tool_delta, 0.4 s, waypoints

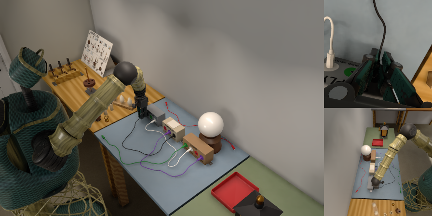R -203 1280 1608, 0 100 0, -61 0 79, 11. Camera 1335, -3 61 79, 100 6 0

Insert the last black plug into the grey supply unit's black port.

R486500499500499500489
